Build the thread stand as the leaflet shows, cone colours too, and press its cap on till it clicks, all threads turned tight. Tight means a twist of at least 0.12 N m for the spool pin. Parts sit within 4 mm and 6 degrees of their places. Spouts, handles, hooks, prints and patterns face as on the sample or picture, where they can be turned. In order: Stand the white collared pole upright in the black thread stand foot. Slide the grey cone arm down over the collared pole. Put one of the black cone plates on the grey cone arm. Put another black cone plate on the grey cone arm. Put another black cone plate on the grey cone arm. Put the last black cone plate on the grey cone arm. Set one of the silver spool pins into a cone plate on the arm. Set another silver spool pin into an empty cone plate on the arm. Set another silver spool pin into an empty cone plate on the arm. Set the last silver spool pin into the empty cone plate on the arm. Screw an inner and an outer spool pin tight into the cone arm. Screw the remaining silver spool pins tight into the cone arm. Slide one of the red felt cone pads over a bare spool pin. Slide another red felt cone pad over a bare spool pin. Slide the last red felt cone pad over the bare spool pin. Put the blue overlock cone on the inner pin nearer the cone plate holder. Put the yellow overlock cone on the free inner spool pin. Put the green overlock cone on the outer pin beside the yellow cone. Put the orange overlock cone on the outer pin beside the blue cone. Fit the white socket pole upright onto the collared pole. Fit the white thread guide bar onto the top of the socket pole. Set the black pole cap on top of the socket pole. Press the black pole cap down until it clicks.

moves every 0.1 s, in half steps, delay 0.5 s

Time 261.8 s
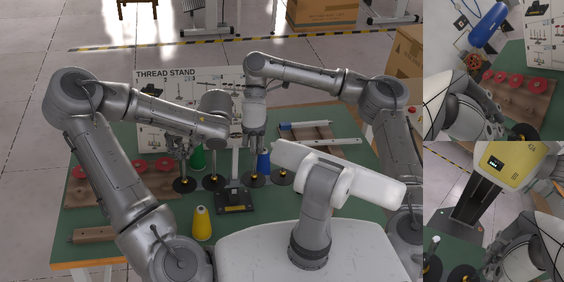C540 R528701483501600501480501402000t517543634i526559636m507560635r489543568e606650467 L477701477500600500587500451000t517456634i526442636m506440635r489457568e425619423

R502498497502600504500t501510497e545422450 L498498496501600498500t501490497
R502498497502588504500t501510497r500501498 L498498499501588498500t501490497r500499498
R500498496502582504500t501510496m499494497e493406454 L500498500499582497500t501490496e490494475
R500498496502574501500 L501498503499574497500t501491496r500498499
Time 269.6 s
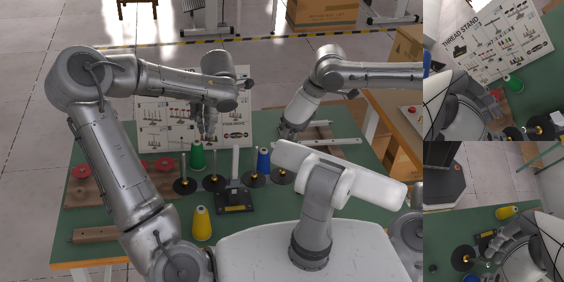C540 R556686482504591540434533432022t515532634i525570636m507570635r489543572e645627443 L494683481499597477544480412022t515468634i526430635m507430635r489457571e438601416

R488508516474458489500 L512512488515452507500
R488514516475464487500e421524540 L512516488512458507500
R488520512481474488500e434520530 L511522490509468508500
R491528506489484491500e453522523 L507530493507478504500
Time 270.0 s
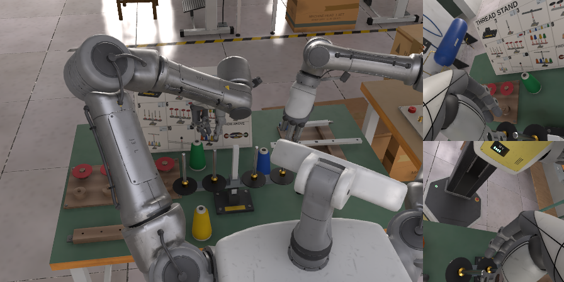C540 R554687483494597523466519408022t515532634i525570636m507570635r489543572e635632452 L497685480503599489575490435022t515468634i526430635m507430635r489457571e449597417

R498528503494490494500e472522515 L504528493503488502500
R500514500 L500516496
R498502499
hold
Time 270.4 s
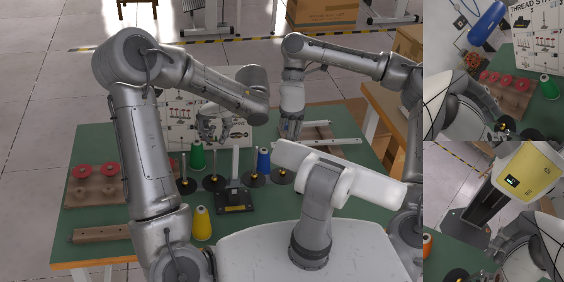C540 R552690486497600503493503400022t515532634i525570636m507570635r489543572e620637460 L499689478500600499592499461022t515468634i526430635m507430635r489457571e461595421

hold
hold
hold
hold
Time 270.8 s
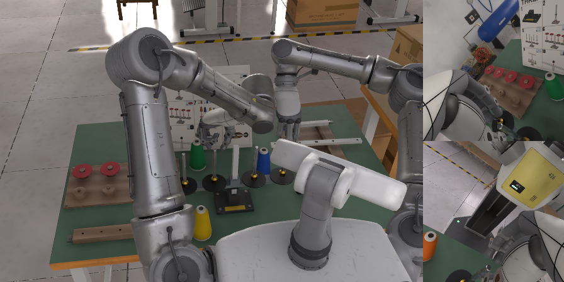C540 R551694486500600500497500400022t515532634i525570636m507570635r489543572e617640462 L500693478499600500594501467022t515468634i526430635m507430635r489457571e464597423

R498500496
hold
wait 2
R498514496t500502500i500496500m500497500 L499514497t501497500i500503500m500503500
R497528493i500498500m500499500 L497530498t500498499i500501500m499500500
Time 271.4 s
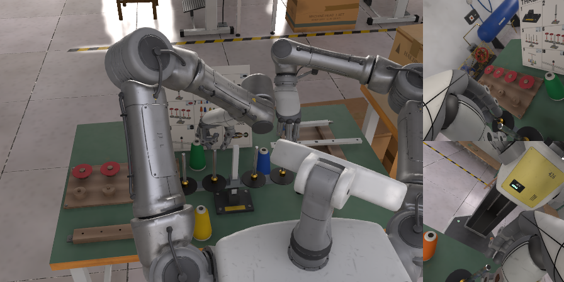C540 R551694486500600501497501400022t515532634i525570636m507570635r489543572e617640462 L500693478499600500594501466022t515468634i526430635m507430635r489457571e464597423

R499530494t500506499i500496499m500497499r500500498 L496534500t500494498i500502499m500502499r500500499
R498524496498498499500t500502500i500498500m500498500r500500499 L498528499t500498500i500502500m500502500r500500501
R498514496t500501500i500498500m500498500 L499514497501498498500i500501500m500501500r499500500
R498504496500500500500t500504499i500497499m500497499r500500499 Lt500497500i500502500m500502500r500500498
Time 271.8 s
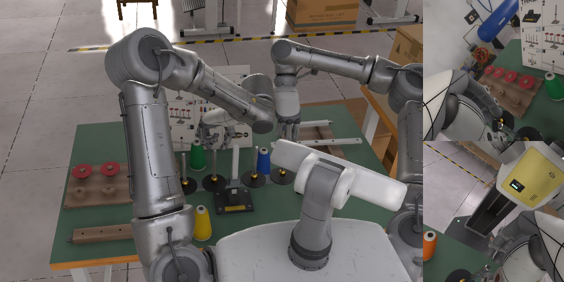C540 R551695486500600501497501400021t516532634i525569636m507569635r489543572e617641462 L500694478499600500594501466021t516468634i526431635m507431635r489457571e464597423

Rt500499500i501500500m500499500r500500501 Lt500501500i500500501m500500501r501500500
Rt500499500i500501500 Lt500499500i499500500m500500501r501500500
Rt500498501i500500501m500500501 L498500499500502500500t500501500i500501500r500500501
R499496497500504500500t500503501i500496500m500496500 L496500502500504500500t500497501i500504500m500504500
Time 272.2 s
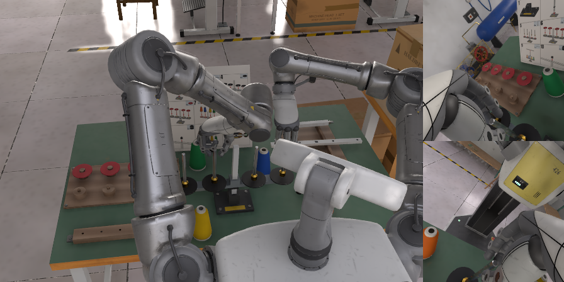C540 R551701486500600500498500400014t516535634i525565636m507566635r489543570e617644463 L499700478499600500594501467015t516464634i526433635m507433635r489457572e464600426

R498494496500506500500i500495500m500495500 L495500504500506500500i501504500m500506499
R498494496500506500500t501505500i500494500m500495500 L496498502500506500500t501496500i500505500
R498498496500506500500t501505500i500495500m500495500 L498498499500506500500t501495500i500505500m500505500
R499498497502508501500t501505500i500494500m500495500 L499498497500508500500t500498500i500505500m500504500
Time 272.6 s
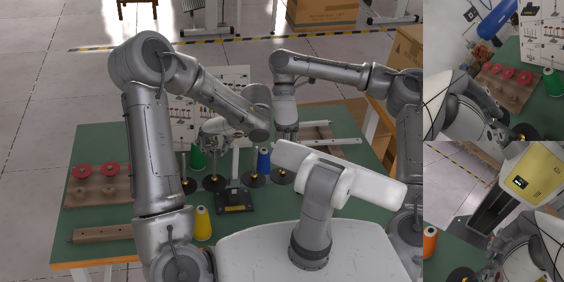C540 R551701485500600500498500400013t516535634i525565635m507565635r489543571e617644463 L499700478500600500594500467014t516464634i525434635m507433636r490457571e464600426

R501498498502508501500t500502499i500498499m500499499 L499500497500508500500t500500499i500506500m500499500
R501498498500506500500t501507497i499497498m500498498r500500498e501496498 L499500497500506500500t501496499i500501500m500502499
R499500497500506500500t501509497i498497498r500500497 L498500499500506500500t501491497i499502498m500504498r500500498
R499498497500508500500t501509497i499496498m499496498r500500497 L498498499501508498500t501487496i499503497m499506497r500500497
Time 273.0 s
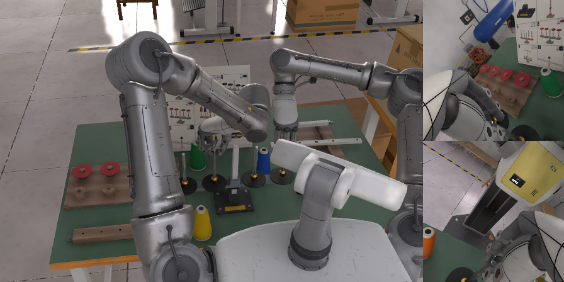C540 R550700485500600500493500400003t517540635i526559636m507559636r489543571e618644463 L499700479500600500593500463005t517460635i526439636m507439635r489457571e463600426

R499498497500516500500t501508498r500500497 L498498496501516498500t501488496i499503498m499507497r500500497e489500495
R502498497500554500500t500507498r500500497 L498498496500554500500t501489497i499501500r500500497
R503498495500596500500t501508498i499495499r500500497e575482466 L498498496500594500500t501490497r500500497
R502498497500616500500i498495499r500500497 L496498495498614499500t500491497i500502499r500500497
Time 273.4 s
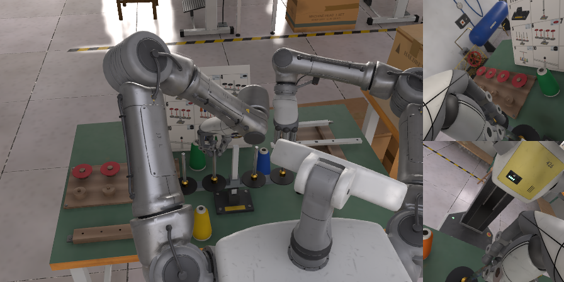C540 R550700485500600500488500401001t517541634i526558635m507559635r489543570e619643462 L499700479499600500591500458002t517459634i525444635m507439636r489457571e461600426

R500496496502618501500t501509497i498494498m500496498r500501497e588464441 L494498494499620497500t500491497r500499497e365540464
R502498497502620501500t501509496r500501497e579450433 L496498495499620497500t500491497r500499497e369548457
R500498496501616503500t501510496m500495498 L496498495501616498500t500491497r500499497e389548455
R500498496501600503500t501510497i498494498r500501498 L495498497502600497500t500491497i499501500
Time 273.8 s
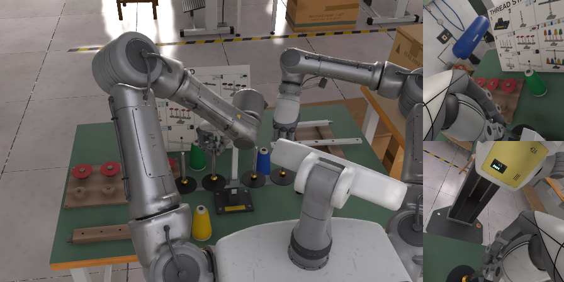C540 R551701485501600500450500413000t517543634i526557635m506558635r489543566e628640458 L499700479499600500568500426000t517457634i525444634m506440635r489456566e451600422

R500498496502582504500t501510497e507428450 L496498500502584497500t500491497r500499498e459514472
R499500497503574502500 L497498501499574497500t499492497
R500498496502562501500t501510497r500502499 L498500499499562497500t499492497r500499499e532458487
R500498493502548501500e480454476 L497498501501548498500t499492497r500499499e561442493
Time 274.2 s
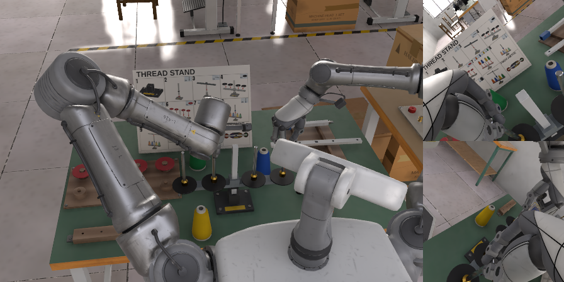C540 R551700485502600500402501482000t517543634i526557635m506557634r489544562e644630445 L498700478499600499487499401000t517457634i525445634m506439635r489455563e426608414

R500500496502540501500e501494494 L498496503503540499500t499492497e515492507
R500500496500538500500e519524507 L501498503500538500500t499492497e461550518
R497498498500538500500e525540513 L498500499497540501500t499492497
R497498498502540501500e520542517 L498498496500540500500t499492497
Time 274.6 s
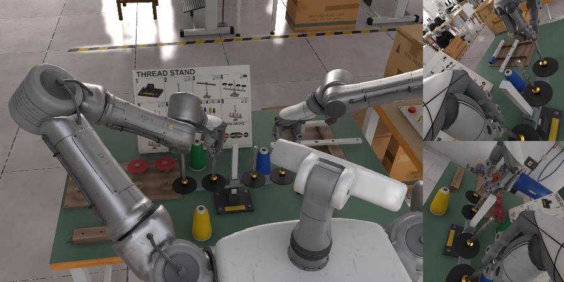C540 R551700485500600500407501537000t517543634i526557636m506557635r489546561e643613435 L498701478500600499436499423000t517457634i525445634m506439635r489454561e424606408

R499498497502552501500e511540523 L499498497500552500500t498492497
R499500497500574500500 L501498498500574500500t498492497
R498500499500590500500 L500498500500590500500t498492497
R495498497500602500500t501510497m500495498e420474538 L497498501498604499500t498492497e520584574
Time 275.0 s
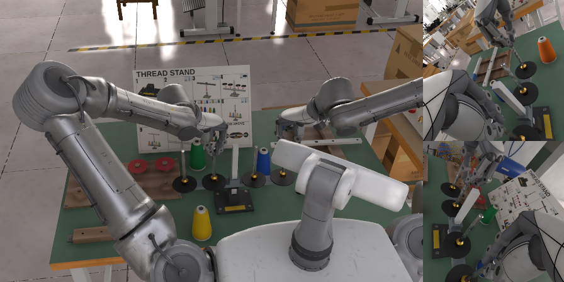C540 R551700484500600499422501562000t517543634i526557636m506557635r489547560e646616434 L497700479500600500417500445000t517457634i525445634m506439635r489454560e420611410

R495498497500612500500t501510496 L500498500497614501500t498492497
R498498496500618500500e370454535 L503498499497618501500t498492497m500507496e570558588
R497498498499618497500 L504498500499620502500t498492497e585546583
R497498498499618497500 L504498500499620502500t498492498m500507497e595534575
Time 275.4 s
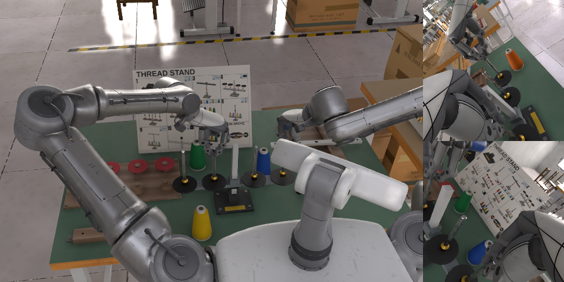C540 R551701484500600500463500593000t517543634i526557636m506557635r489547560e643620440 L497700479500600501400500492000t517457634i525445634m506439635r489454560e414629419

R498498496499612497500 L504498500499612502500t497492497e594516561
R499496494499570497500 L504498500499570502500t497492497
Lt497492497
R499498494498504499500 Lt497492498m500506497
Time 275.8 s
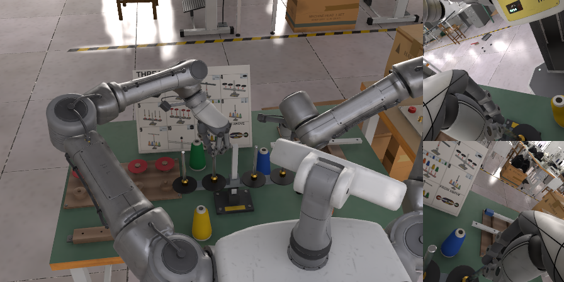C540 R550701484498600500545501589000t517543634i526557636m506557635r489547560e619612447 L497700479501600500429500571000t517457634i525445634m506440635r489454560e426641435

L501498498502500504500t497492498
Lt497492497
Rt501510497 Lt498494498m500505498
R501498498498506499500t500505498i499497498m500499498r500499502 L503498499502506504500t499498499i500501499m500502499e516494505
